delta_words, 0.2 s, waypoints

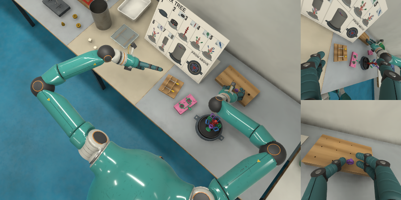R 434 1171 454, 63 58 53, 75 -28 -60, 24, tips 0 -21 146, 12 20 147, -12 20 147. L -10 1037 516, 78 62 3, 57 -69 -46, 126, tips 0 73 146, 12 -71 147, -12 -72 147. Base. Camera 1236, -1 95 32, 100 1 0

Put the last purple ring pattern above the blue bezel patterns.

R right 4 down 10 away 4 tipaway 0t500500500i500501501m500501500 L tipaway 0t500500500i500500500m500500500
